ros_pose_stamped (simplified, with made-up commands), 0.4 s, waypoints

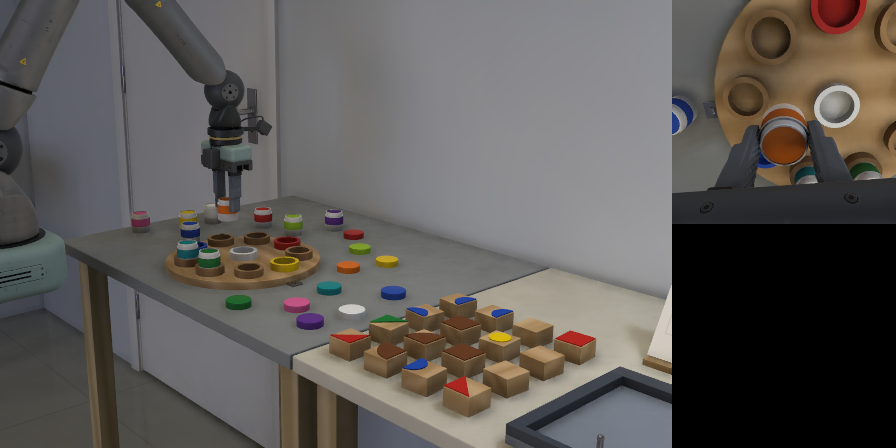R 458 -107 110, 0 0 -100, 0 -100 0, 39. Camera -478 -1511 522, 63 73 -26, 75 -66 0
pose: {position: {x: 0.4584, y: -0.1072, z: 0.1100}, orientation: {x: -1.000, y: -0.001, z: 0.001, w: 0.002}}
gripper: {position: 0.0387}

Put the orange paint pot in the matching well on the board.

pose: {position: {x: 0.5263, y: -0.2260, z: 0.1009}, orientation: {x: -1.000, y: -0.001, z: -0.001, w: 0.000}}
gripper: {position: 0.0288}
